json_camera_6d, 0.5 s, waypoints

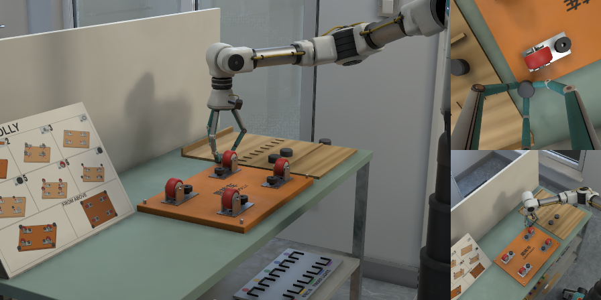R -11 18 2108, 0 96 27, -100 2 -9, 33, tips 0 -22 198, 20 12 199, -20 13 199. Base. Camera 636, 0 -96 -27
{"arm": {"position": [-0.011, 0.018, 2.108], "rotation": [0.096, 0.273, -0.957, -0.995, 0.022, -0.094], "gripper": 0.033, "thumb": [0.000, -0.022, 0.198], "index": [0.020, 0.012, 0.199], "middle": [-0.020, 0.013, 0.199]}, "base": [0.000, 0.000, 0.000]}

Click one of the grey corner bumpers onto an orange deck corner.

{"arm": {"position": [-0.010, 0.039, 2.114], "rotation": [0.096, 0.274, -0.957, -0.995, 0.022, -0.094], "gripper": 0.055, "thumb": [0.000, 0.021, 0.178], "index": [-0.034, -0.019, 0.165], "middle": [0.035, -0.021, 0.164]}, "base": [0.000, 0.000, 0.000]}
